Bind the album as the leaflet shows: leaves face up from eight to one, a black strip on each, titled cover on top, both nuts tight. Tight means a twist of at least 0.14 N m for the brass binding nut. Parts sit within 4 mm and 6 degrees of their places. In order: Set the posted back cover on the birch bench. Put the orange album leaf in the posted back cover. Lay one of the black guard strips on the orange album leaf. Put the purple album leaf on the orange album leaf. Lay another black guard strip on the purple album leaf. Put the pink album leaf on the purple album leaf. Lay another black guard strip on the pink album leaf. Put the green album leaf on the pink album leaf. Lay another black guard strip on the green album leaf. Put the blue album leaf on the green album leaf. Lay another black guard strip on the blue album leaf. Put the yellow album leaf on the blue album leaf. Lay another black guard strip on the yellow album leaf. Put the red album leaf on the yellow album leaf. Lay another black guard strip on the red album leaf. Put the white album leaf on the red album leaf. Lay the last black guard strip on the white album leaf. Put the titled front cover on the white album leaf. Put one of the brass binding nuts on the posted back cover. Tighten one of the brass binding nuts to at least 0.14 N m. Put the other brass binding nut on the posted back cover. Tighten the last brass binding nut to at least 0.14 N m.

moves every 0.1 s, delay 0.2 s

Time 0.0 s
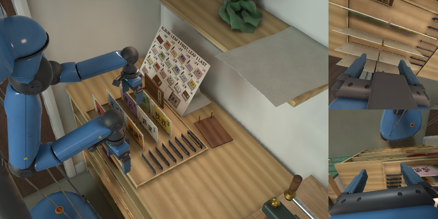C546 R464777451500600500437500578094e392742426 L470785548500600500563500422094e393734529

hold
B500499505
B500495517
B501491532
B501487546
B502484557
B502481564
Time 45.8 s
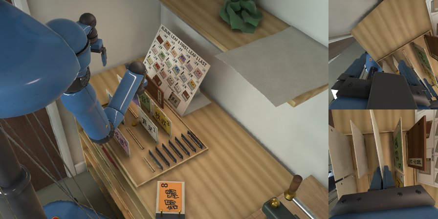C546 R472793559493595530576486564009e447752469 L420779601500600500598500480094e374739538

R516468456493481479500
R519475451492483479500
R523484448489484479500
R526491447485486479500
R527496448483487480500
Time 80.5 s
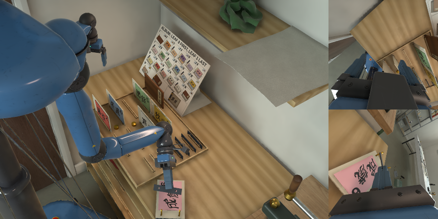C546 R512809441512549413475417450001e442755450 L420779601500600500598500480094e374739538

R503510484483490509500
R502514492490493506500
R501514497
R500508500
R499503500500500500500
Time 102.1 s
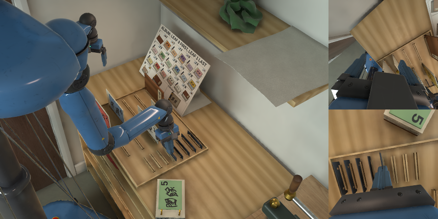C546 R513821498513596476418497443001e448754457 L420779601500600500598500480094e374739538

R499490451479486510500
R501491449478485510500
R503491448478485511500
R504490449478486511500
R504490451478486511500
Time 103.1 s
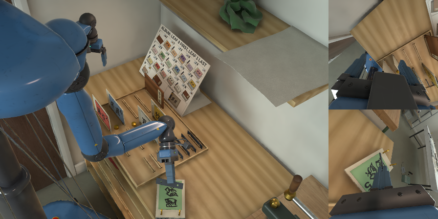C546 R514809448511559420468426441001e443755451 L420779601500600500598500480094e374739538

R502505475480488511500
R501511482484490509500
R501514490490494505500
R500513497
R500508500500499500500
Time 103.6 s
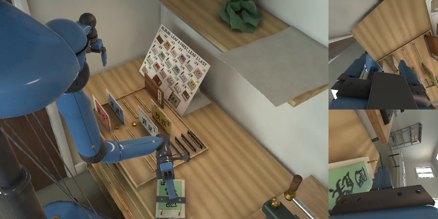C546 R515810432521529407497405470001e442755450 L420779601500600500598500480094e374739538

hold
hold
hold
hold
R499500494500500501500
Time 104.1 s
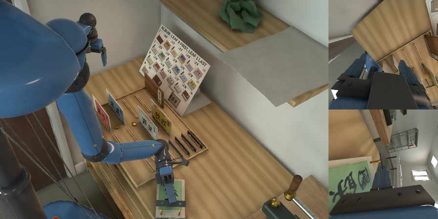C546 R515814431523527406498404472001e444755451 L420779601500600500598500480094e374739538

R499501488
R499502487
R500502490
R500502494
R500502498
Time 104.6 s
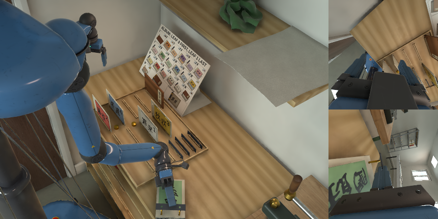C546 R515814427523527406499404472001e442755449 L420779601500600500598500480094e374739538

R500503499
R500503500
R500503501
R500502501
R500502500
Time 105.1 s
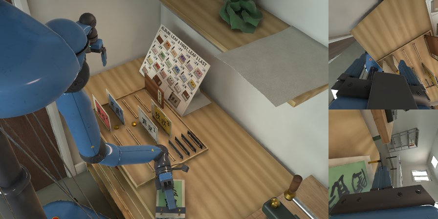C546 R515816425523527406499404472001e443755449 L420779601500600500598500480094e374739538

hold
R500501500
hold
hold
hold
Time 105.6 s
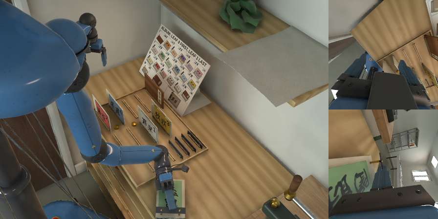C546 R515817425523527406499404472001e443755450 L420779601500600500598500480094e374739538

R500504500504500500500
R500508500507500500500
R499506499505500500500
hold
R500500500
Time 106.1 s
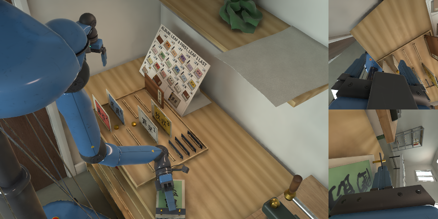C546 R515819425523533408499406466001e443755449 L420779601500600500598500480094e374739538

hold
R500500500500500500519
hold
hold
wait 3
R500499501
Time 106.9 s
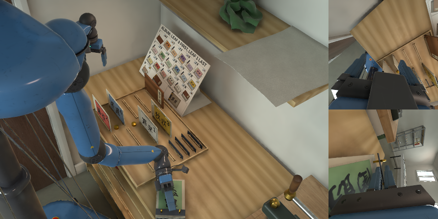C546 R515819425523533408499406466020e442755449 L420779601500600500598500480094e374739538

R498496509
R495494518502501499500
R493493529509506496500
R493492537516510494500
R491494543520512493500
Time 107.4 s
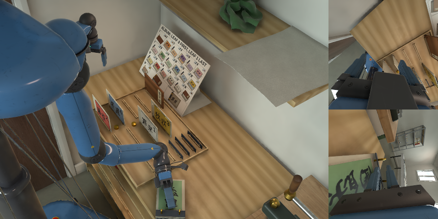C546 R514818430523534409498406465020e442755449 L420779601500600500598500480094e374739538

R487497546522513493500
R483499547524512494500
R480501548525512494500
R476504550525512495500
R472505552525512497500
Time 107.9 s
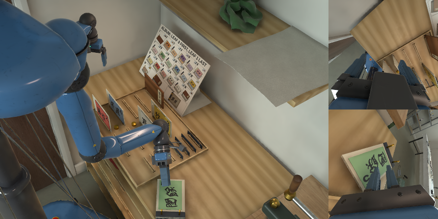C546 R508816454511564424477427435020e441756450 L420779601500600500598500480094e374739538

R469502554524513498500
R468498556523514499500
R467494555522514501500
R466489554520514502500
R466484553519514503500
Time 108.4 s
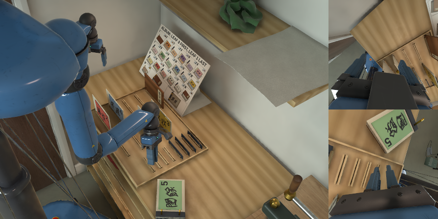C546 R492816483503591458455464418020e439756448 L420779601500600500598500480094e374739538

R466480552518514504500
R467477551517514504500
R468475551517514505500
R470473552517514506500
R471473552517514506500
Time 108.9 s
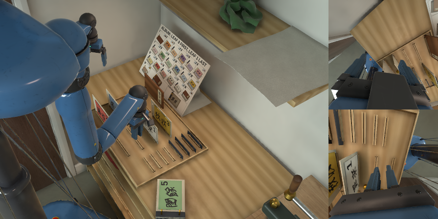C546 R474807513493599492435489424020e439756448 L420779601500600500598500480094e374739538

R473477551516514507500
R477484547515513507500
R485498533511509505500
R492510518506504502500
R497508508
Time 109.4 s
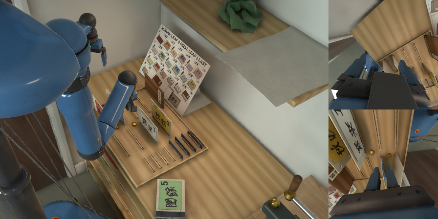C546 R459795540485596525419502442020e440755453 L420779601500600500598500480094e374739538

R499502502
hold
hold
hold
R499510503
R497520506
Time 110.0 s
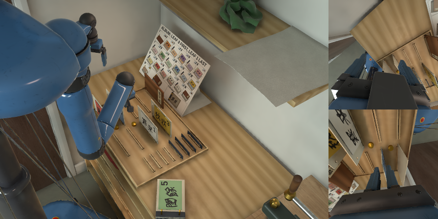C546 R457797545484594530417503445020e440755453 L420779601500600500598500480094e374739538

R495526508500500501500
R495528509
R496526508
R496521506
R498512503
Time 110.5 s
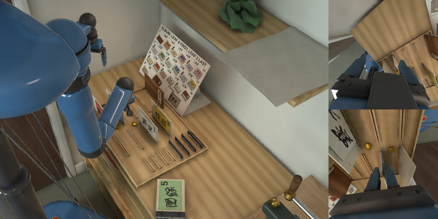C546 R455808549483594530417502445020e441755455 L420779601500600500598500480094e374739538

hold
hold
hold
R500500500500500500480
hold
hold
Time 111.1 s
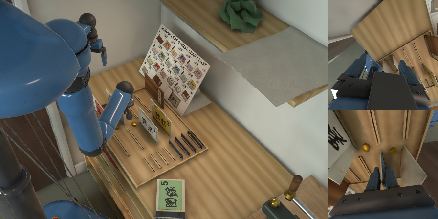C546 R454814550483594530416503445020e441755456 L420779601500600500598500480094e374739538

hold
hold
hold
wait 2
R500492500
R500483499500500499500
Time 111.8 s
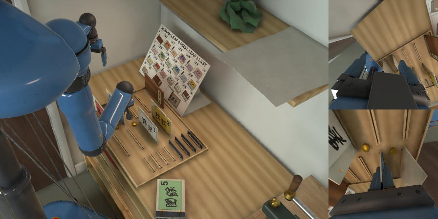C546 R454814550483594530417502445009e441755456 L420779601500600500598500480094e374739538

R503470496499498497500
R507461489497494494500
R517466477493489488500
R526476466490485482500
R532483460488483480500
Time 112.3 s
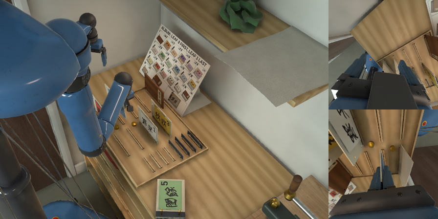C546 R457800547488596526421507440009e441755456 L420779601500600500598500480094e374739538

R535485458487483480500
R537486457486483480500
R538487458485483480500
R537487459483483481500
R535487461482484482500
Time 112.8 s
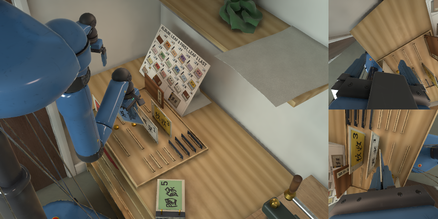C546 R475791525520598504449514415009e439756450 L420779601500600500598500480094e374739538

R533489462480485484500
R531491463478485485500
R527495464477486487500
R525498466476488488500
R524500467475488489500
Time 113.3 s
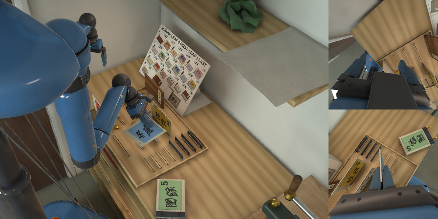C546 R493785504550584481478491403009e437756443 L420779601500600500598500480094e374739538

R522502468474488489500
R520505468474489490500
R518508469474489491500
R516511470473489492500
R514513471473489492500
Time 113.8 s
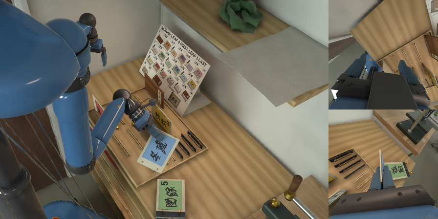C546 R505787486571558459492449414009e434755437 L420779601500600500598500480094e374739538

R512516471473489493500
R509518472473489494500
R506520474473488494500
R504521477474488495500
R501523481476489497500
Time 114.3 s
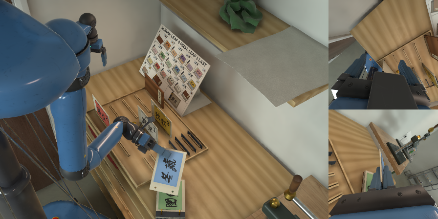C546 R512795470586524454498414450009e430754430 L420779601500600500598500480094e374739538

R498523485480491498500
R498520492488494499500
R499516497495498500500
R500509499
hold
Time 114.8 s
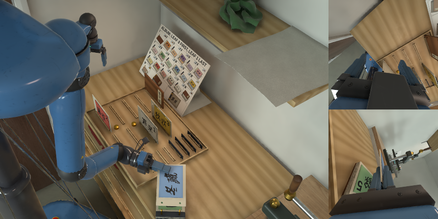C546 R512807462593505464499402482009e428753428 L420779600500600500598500480094e374739538

hold
hold
hold
hold
R499500495
R499500490499499500500
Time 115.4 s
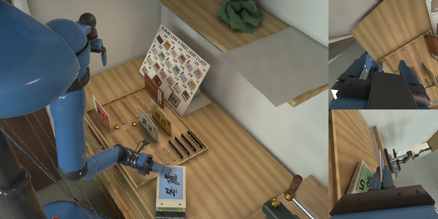C546 R512808462593505464499402483009e429753430 L420779601500600500598500480094e374739538

R499500489
R499501491500500500500
R500502494
R500502497
R500502499
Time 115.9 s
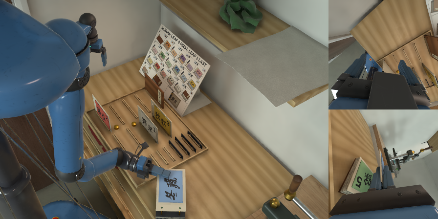C546 R512809458593505464499401483009e426753427 L420779601500600500598500480094e374739538

R500503500
R500502501
R500501501
R500503500
R500504500
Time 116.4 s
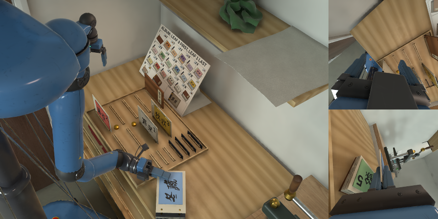C546 R512810457593505464499401483009e426753428 L420779601500600500598500480094e374739538

hold
R500500500
hold
hold
R500508499503500500500
R500515498506500500500
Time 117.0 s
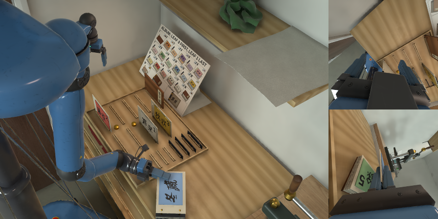C546 R512811457593505464499401483009e427753429 L420779601500600500598500480094e374739538

R500510499
R499503499
hold
hold
R500500500500501500510
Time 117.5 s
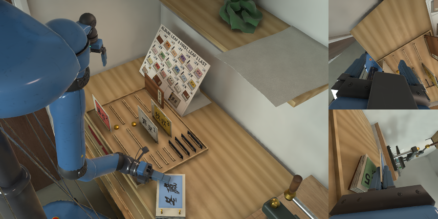C546 R512816457593507464499402478009e428754431 L420779601500600500598500480094e374739538

R500500500500501500506
hold
hold
hold
hold
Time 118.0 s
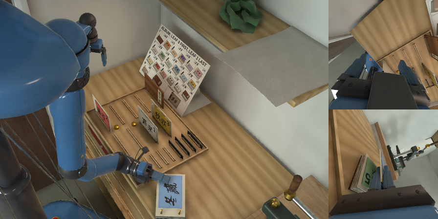C546 R512816457593507464499403478013e428754431 L420779601500600500598500480094e374739538

R498499500
R491499503
R481498508
R471497513501500500500
R463496515503501500500
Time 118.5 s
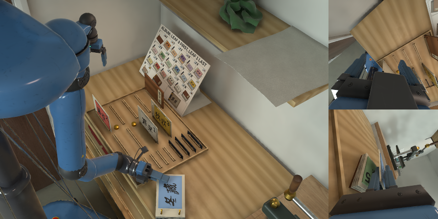C546 R510816457593507464499402478015e429754430 L420779601500600500598500480094e374739538

R461497518508505502500
R464498523515509505500
R473498525520513506500
R484499525522515506500
R493498523523516505500
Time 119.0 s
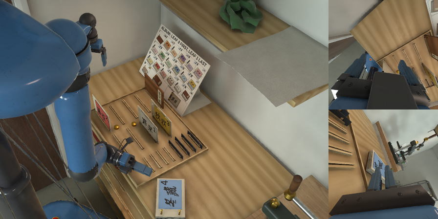C546 R491814467590516459501406465015e438754429 L420779600500600500598500480094e374739538

R499496521522517504500
R504494520521518503500
R508492520521518503500
R511492521520518503500
R513491521520518502500
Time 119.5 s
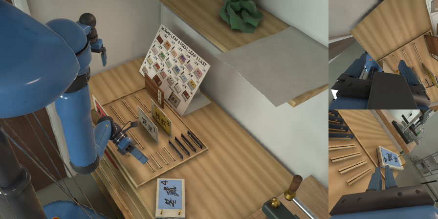C546 R488812480573543446491429430015e437755438 L420779601500600500598500480094e374739538

R515491521520518502500
R517491521519519503500
R519492521519519503500
R520495520520519502500
R521499520519519503500
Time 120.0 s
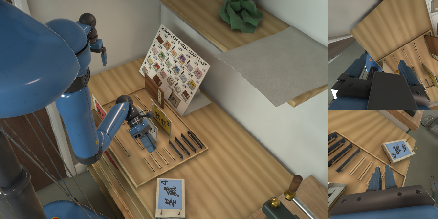C546 R496808491550568446465458416015e439756449 L420779601500600500598500480094e374739538

R523503519519519503500
R525507518519520503500
R526511517518520503500
R525515515517519503500
R524520511517518503500
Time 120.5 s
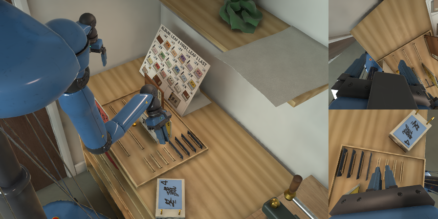C546 R508808502527588460435486425015e447754460 L420779601500600500598500480094e374739538

R519521506513514502500
R511520500506507500500
R504515498502502499500
R500506499
hold
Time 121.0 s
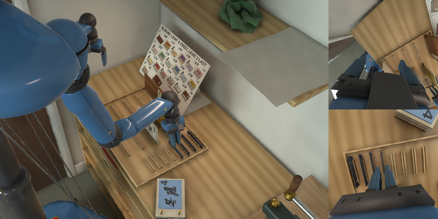C546 R520819507514596478417499445015e455752464 L421779601500600500598500480094e374739538

hold
hold
R501506498
R502512497500500501500
R502514497
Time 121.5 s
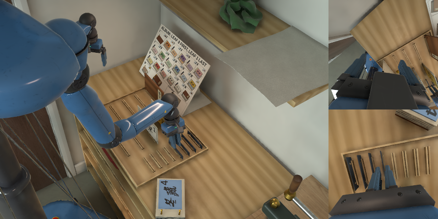C546 R520821507515597478416500445015e455752464 L420779601500600500598500480094e374739538

R502512497
R501507498
hold
hold
R500500500500500500485
